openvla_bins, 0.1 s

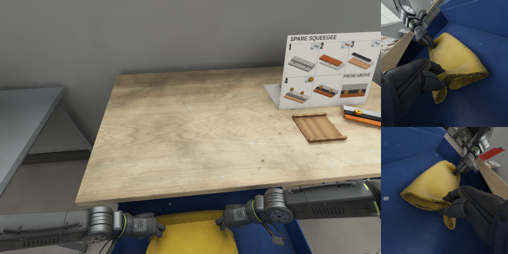R 130 339 587, -8 66 75, -100 -2 -9, 8, tips 12 40 104, 21 60 106, 5 62 106, -8 36 48, -18 34 44. L -127 357 571, 8 64 76, -99 16 -4, 4, tips 12 -44 103, 20 -60 105, 5 -62 105, -8 -35 48, -18 -35 44. Base. Head -6 49. Camera 1417, 0 -66 -75

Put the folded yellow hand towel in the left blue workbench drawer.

129 128 128 128 128 128 127 128 125 128 128 130 128 128 130 128 128 128 129 128 128 128 127 128 128 128 128 128 128 128 134 127 128 126 128 128 126 128 128 128 129 128 128 128 128 128 128 128 128
